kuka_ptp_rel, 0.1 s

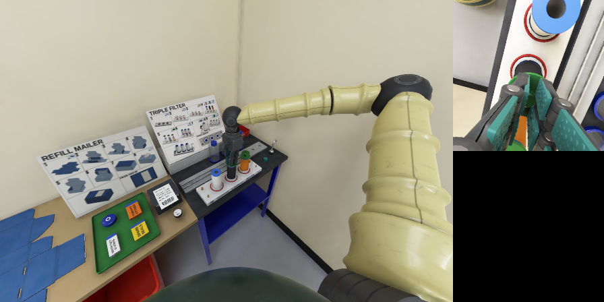R joints 120 49 58 117 104 73 -51, 657 -205 959, 0 0 -100, 93 36 0, 10. Torso joints 604. Base. Head -16 39. Camera 133 -25 1464, 75 -22 -63, -28 -96 0

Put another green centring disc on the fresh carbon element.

PTP_REL {A1 -0.01, A2 0.03, A3 -0.01, A4 0.05, A5 -0.02, A6 -0.05, A7 0.03}
GRIP(26.5)
